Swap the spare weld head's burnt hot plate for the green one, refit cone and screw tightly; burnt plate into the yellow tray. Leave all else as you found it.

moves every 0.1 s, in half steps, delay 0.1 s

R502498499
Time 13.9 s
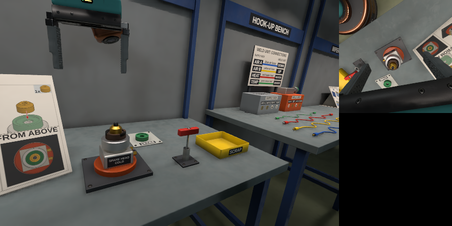C513 R463502334500600500403500476110

R513502507500498500500
R530508520500496500500
R554518540500492500500
R576530557500490500500
R591538570500488500500
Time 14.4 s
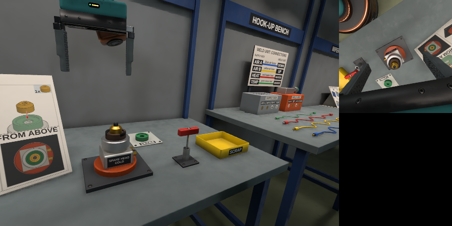C513 R466504337500600500403500474110

R599544576500486500500
R603546580502486501500
R604548580502484501500
R603548581502484501500
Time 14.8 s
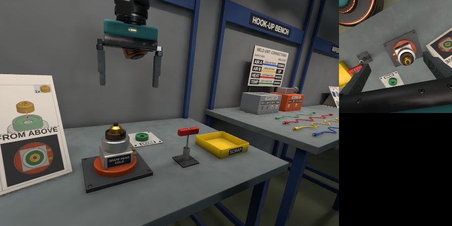C513 R481511349500600499406500467110

R603546579502484501500
R602546580502486501500
R603546579503486499500
R602548581503486499500
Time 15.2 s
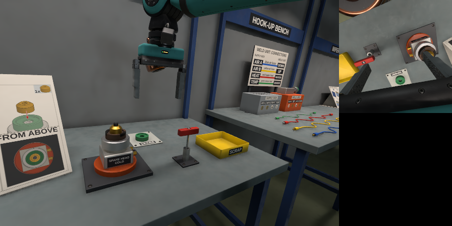C513 R497519362499600499409499459110

R602548579501484498500
R593544573501486498500
R580538563501488498500
R558528544503492499500
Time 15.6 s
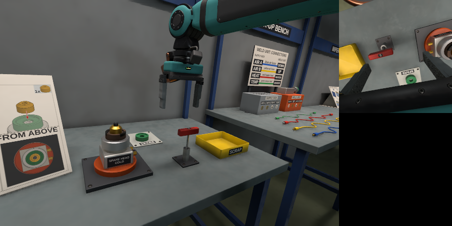C513 R513527375499600499413499451110

hold
hold
hold
hold
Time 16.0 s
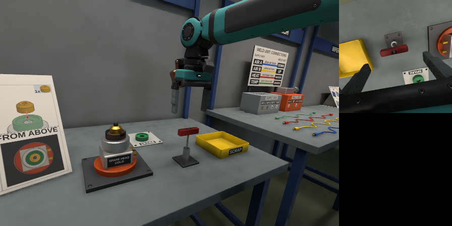C513 R520531381500600500414500448110

hold
hold
hold
R501496498
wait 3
R504510498500500500494
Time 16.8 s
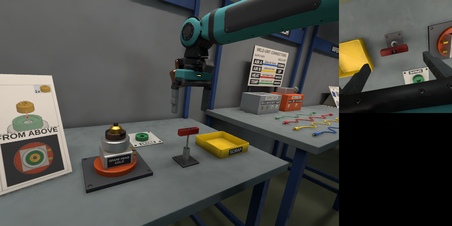C513 R520531381500600500414500448110

R505524499
R507544500500502500500
R506556501
R504566500
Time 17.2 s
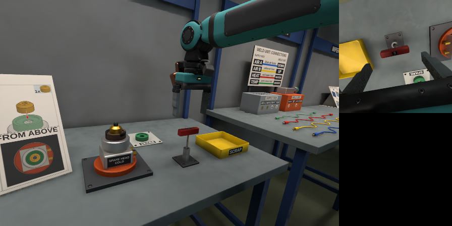C513 R521534381500600500414500449104

R503570499
R503566499
R501560498
R501548498
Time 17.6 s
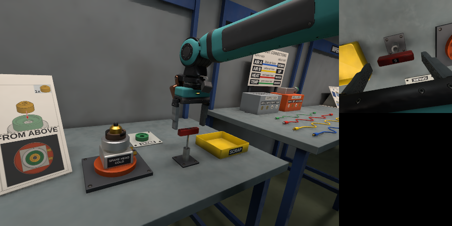C513 R521545381500600500414500449104

R501534498
R501520498
hold
hold
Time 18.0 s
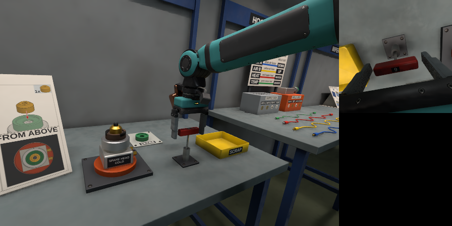C513 R521552381500600500414500449104

hold
hold
R501498498500500500464
hold
hold
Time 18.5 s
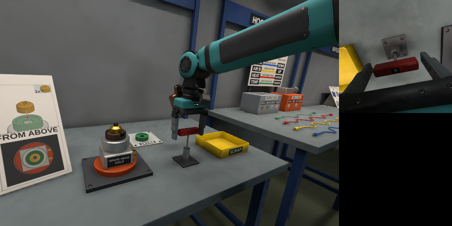C513 R521553381500600500414500449090

hold
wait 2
R503484499
R503462499
R501430498
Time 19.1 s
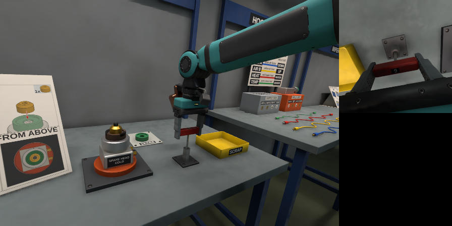C513 R521552381500600500414500449079

R498402496500504500500
R490384494500512500500
R476376490500524500500
R456382485500544500500
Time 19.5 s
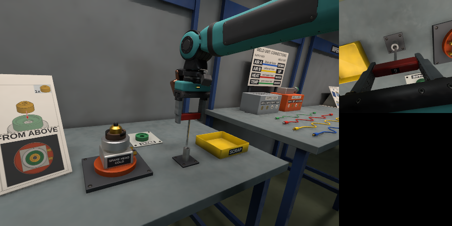C513 R520537381500600500412500452079

R433394477500564500500
R413412470500584500500
R396432464500600500500
R386450459500610500500
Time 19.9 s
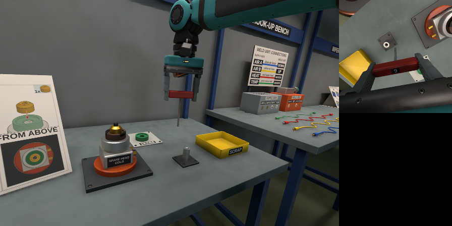C513 R509520378500600501401500487079

R380464458498616502500
R377470457498618502500
R376472458499620502500
R376474457500620500500
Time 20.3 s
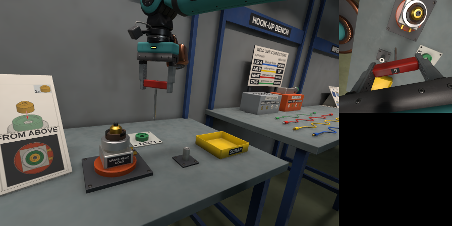C513 R490514371500600501413500550079

R377474457500620500500
R391486462499606501500
R416504470499582502500
R450516480499554502500
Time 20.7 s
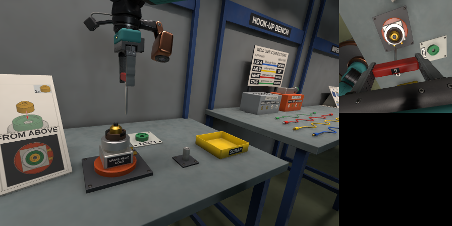C513 R470511365501600501461500592079

R476514489
hold
hold
hold
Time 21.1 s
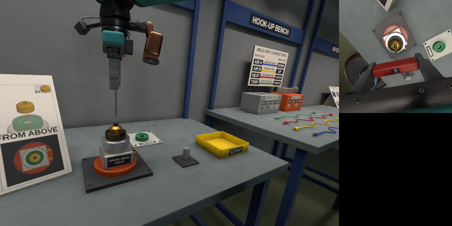C513 R465513363500600500478500597079

R502504498500512500500
R502510498500526500500
R500514498500536500500
R500514500500534500500
R500512500500524500500
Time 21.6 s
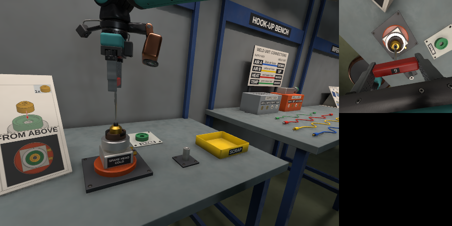C513 R465515363500600500488500599079

R502510500
R504508498
R504506498
hold
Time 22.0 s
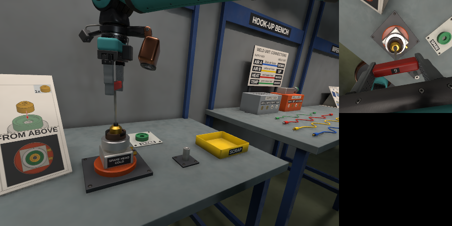C513 R465517363501600500499500600079

hold
hold
R502498498
hold
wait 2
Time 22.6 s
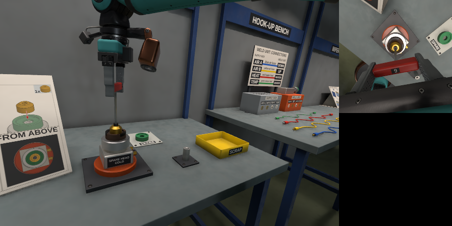C513 R465518363501600500499500600079

hold
hold
R504496498
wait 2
R502498500500456502500
R502500500500410500500
R502500498500372500500
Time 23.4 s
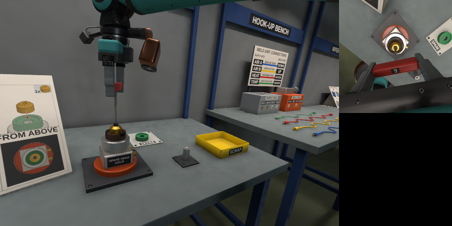C513 R465518363500600500495500600079

R502500498500362500500
R503500499500358500500
R501500498500358500500
R503500497500358500500
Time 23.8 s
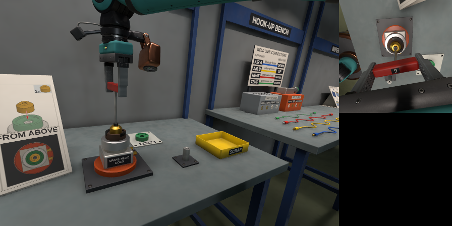C513 R465518363500600500429500570079

R503500498501358502500
R503500497501358502500
R504500497500356502500
R502500498500356500500
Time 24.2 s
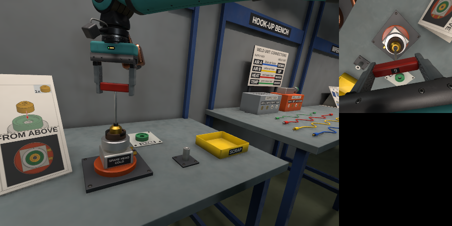C513 R465518363500600500400500497079

R502500499498356500500
R503500499497358501500
R503500500499358502500
R503500497499358501500
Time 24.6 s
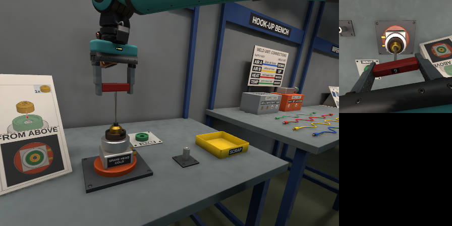C513 R465518363500600500434501425079

R503498498500358500500
R501498497500358500500
R502498498498356500500
R502498498498356500500
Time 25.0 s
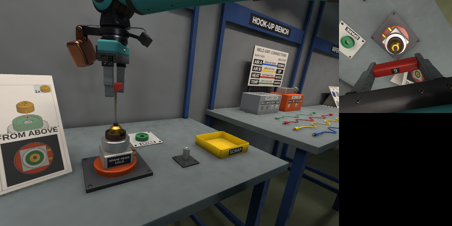C513 R465518363500600501508501400079

R502498499498356501500
R503498499499358502500
R503498500499358502500
R502498499500358500500
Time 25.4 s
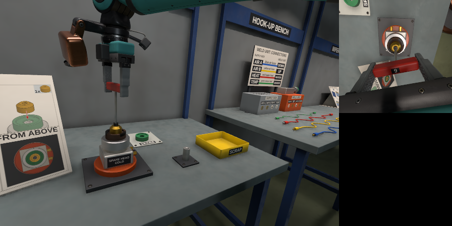C513 R465518363500600500578500437079

R502498499500358500500
R501498498500358500500
R502498498500358500500
R502498498500358500500
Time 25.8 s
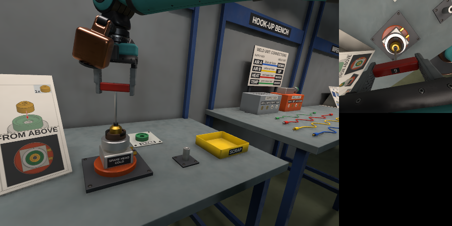C513 R465518363500600500599500513079

R503498499500388500500
R503498499500432500500
hold
hold
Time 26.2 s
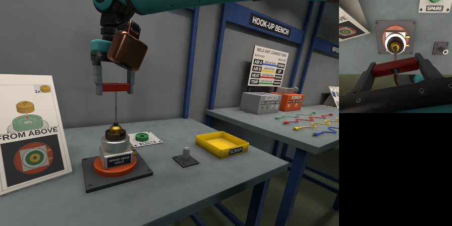C513 R465518363500600500570500572079

hold
hold
R504474499500504500500
R508448500500512500500
R527426505500544500500
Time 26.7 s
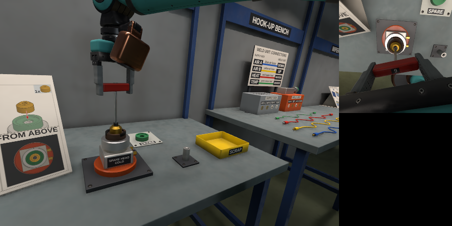C513 R465518363500600500568500574079

R548426512500578500500
R567456519500610500500
R577488524500628500500
R580522523500636500500
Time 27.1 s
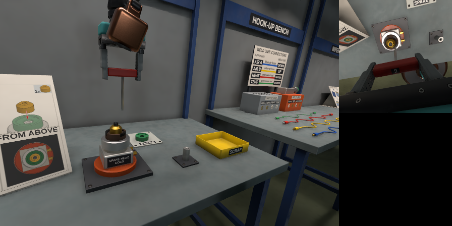C513 R471507365500600499589500546079

R581538524501638498500
R582546523502638500500
R581550523502638500500
R581550525502638499500
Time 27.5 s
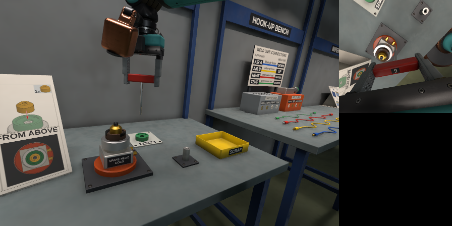C513 R484512369500600499596500471079

R581550524500638500500
R580550524500638500500
R581550524500640500500
R581550522501640498500
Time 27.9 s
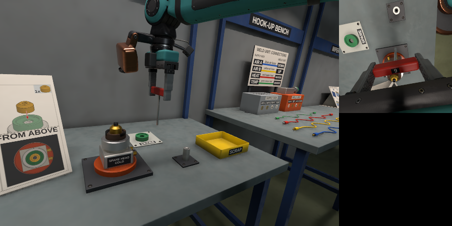C513 R496521373500600499547499412079

R581552524502640499500
R582552525502638498500
R579550523502636500500
R574548522502628499500
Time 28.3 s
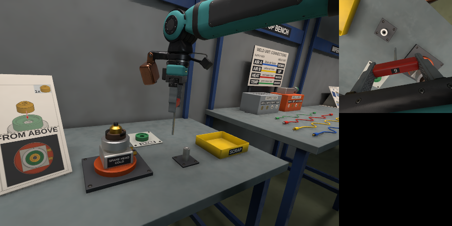C513 R509530377500600500469499405079

R565544519502614499500
R547530513502578499500
R526516507501542498500
hold
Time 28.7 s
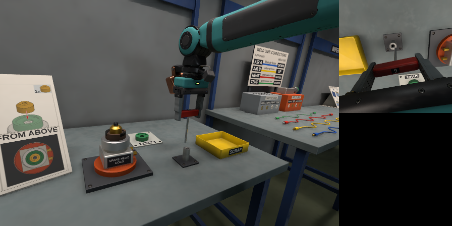C513 R520537381499600500417499444079

hold
hold
hold
R499508497
R498522499
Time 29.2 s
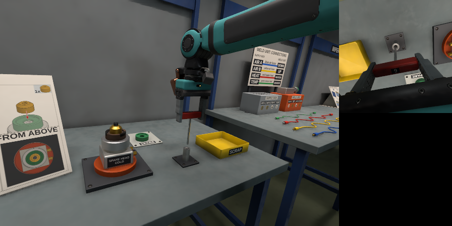C513 R521538381500600500414500449079

R498540499
R501550498
R501554498
R501550498
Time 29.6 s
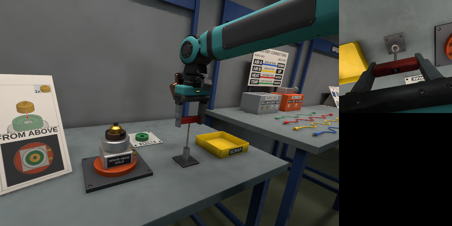C513 R521544381500600500414500449079

R501544498
R501532498
R502520497
hold
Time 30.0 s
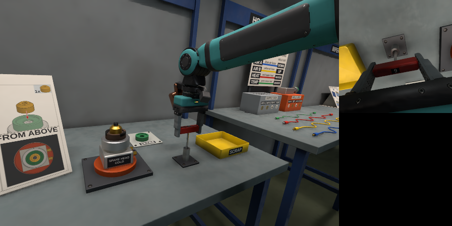C513 R521552381500600500414500449079

R501500498
hold
hold
hold
R501498498500500500521
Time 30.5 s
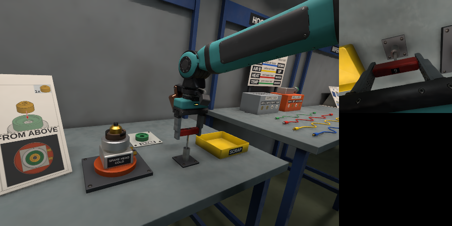C513 R521553381500600500414500449079

hold
hold
hold
R501494498
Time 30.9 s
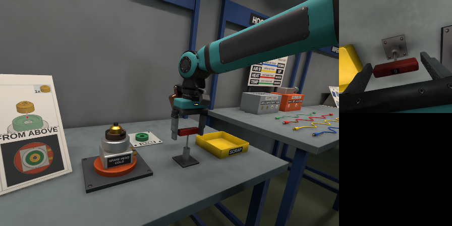C513 R521553381500600500414500449100

R501474498
R501448498500502500500
R493416496500512500500
R480398491500528500500
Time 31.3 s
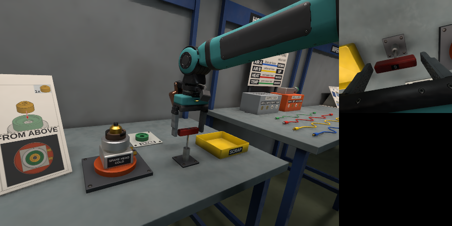C513 R521548381500600500414500450100

R454414483500558500500
R430444475500588500460
R412476472500608500460
R403494467500618500460
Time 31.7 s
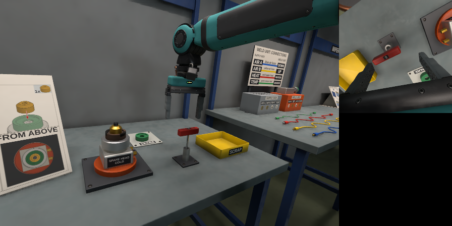C513 R513536379500600500402500481084

R403502466500620500460
R404508466500622502471
R403508465500622502500
R402508466499624503500
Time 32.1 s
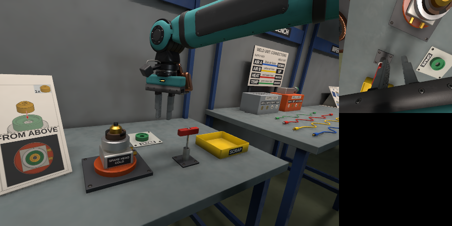C513 R497536374500600501412500547026

R400508465498624501500
R399506466499626501500
R401506466500624500500
R407506467500618500500
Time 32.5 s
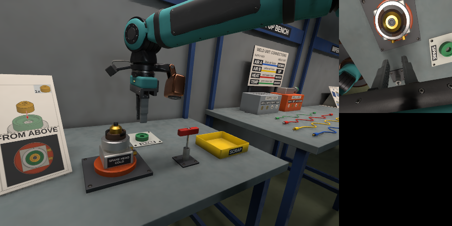C513 R481538368500600501463500593026

R419506470500604500500
R436506477498582502500
R457506484498558502500
R476504492498534502500
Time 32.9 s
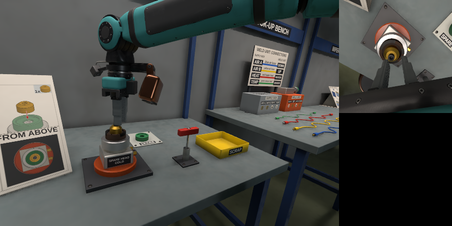C513 R467539364501600500519499598026

hold
hold
R501496497
hold
R501496497500498500482
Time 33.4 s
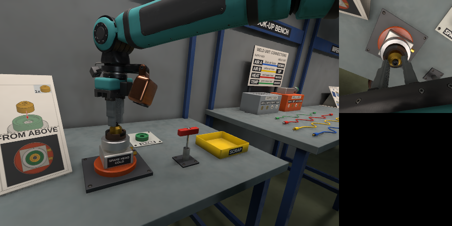C513 R465540363500600500530500596026

hold
hold
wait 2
R504498499500468500500
R504498499500424500500
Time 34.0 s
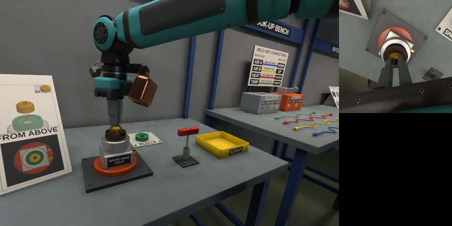C513 R465540363500600500529500596012

R502498499501384502500
R502498500500364502500
R502498498500358500500
R502498499502356500500
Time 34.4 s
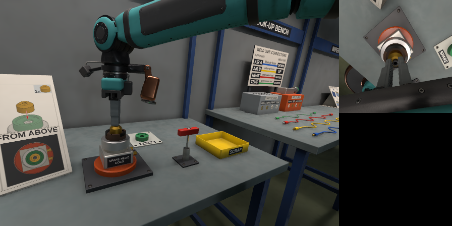C513 R465540363500600500477500597012

R503498499502356501500
R503498500502356501500
R503498500501356501500
R502498499501356502500
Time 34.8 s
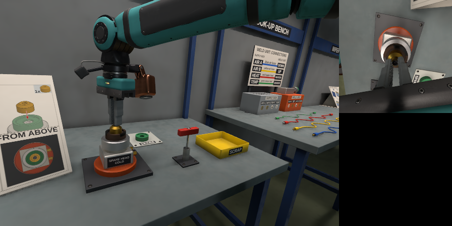C513 R465540363500600500414500550012

R502498499501356502500
R502498500500356502500
R502498500500356502500
R502498501499356502500
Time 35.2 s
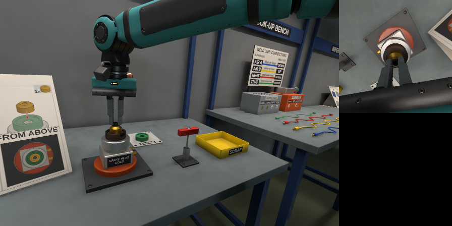C513 R465540363500600500404500471012

R501498498499356502500
R501498498499356502500
R502498499500356500500
R502498499501356502500
